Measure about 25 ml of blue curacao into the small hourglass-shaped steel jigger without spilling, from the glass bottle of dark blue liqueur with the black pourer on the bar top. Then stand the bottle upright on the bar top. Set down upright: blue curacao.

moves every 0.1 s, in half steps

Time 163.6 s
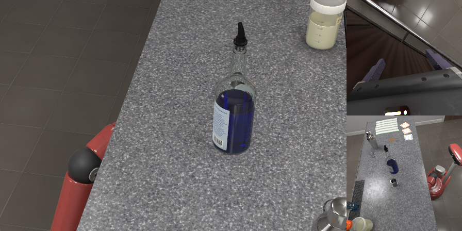C542 R502839578500600500443500582110e438789520

R500498497
R484496500500500497500
R460494503500500494500
R434488506498502490500
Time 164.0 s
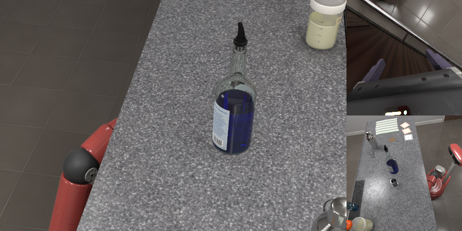C542 R496839579503600499443502582110e435788518

R417486507498502487500
R408478505500502484500
R408468499502504483500
R414456492503504484500
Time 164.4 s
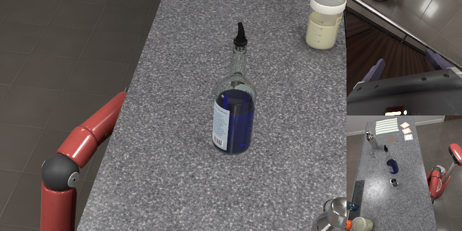C542 R477833580515599499446509583110e423783508

R422444485506504484500
R432434480506504484500
R442426476508504485500
R450420472509504484500
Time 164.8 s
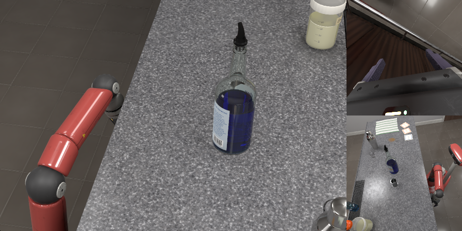C542 R463819575527596504450511586110e416780495

R455414469510506485500
R459412464510506485500
R466414463510506485500
R470414461510508485500
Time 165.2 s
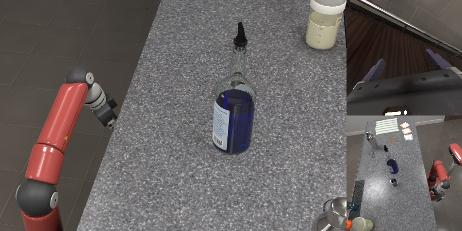C542 R454800568539592510455510589110e412780485

R475412459512508486500
R480412453513508485500
R485414450512510484500
R492420451512512484500
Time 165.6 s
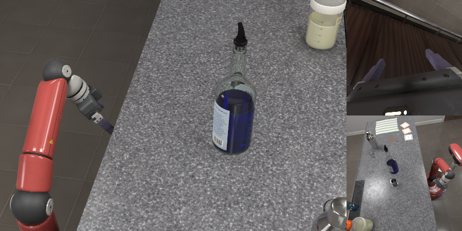C542 R450780558550585515462506592110e410780479

R501430453512510486500
R506444457509508489500
R509460465506508490500
R507476480
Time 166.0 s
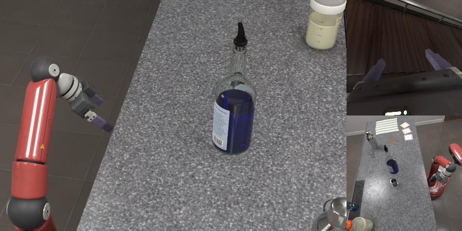C542 R451769550558580517469503595110e408781476

hold
hold
hold
hold
R501494498e506496500
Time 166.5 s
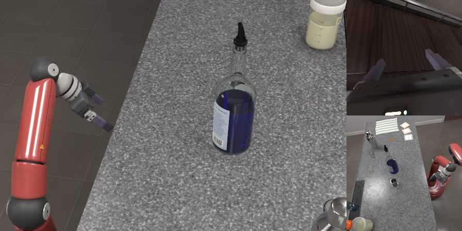C542 R451769549558580517469503595110e408781476

R501482498e507484498
R501468498e501468498
R501456498e499458502
R501446498e501456508
